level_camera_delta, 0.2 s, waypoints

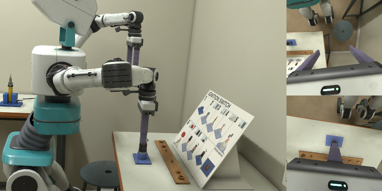R 38 456 1241, 1 100 0, -15 0 99, 0. L -38 244 1674, 0 100 0, -26 0 97, 128. Base. Camera 540, 2 22 98, 100 -8 0

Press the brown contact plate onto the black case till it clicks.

R500503500500500500500 L500500500 B500500500
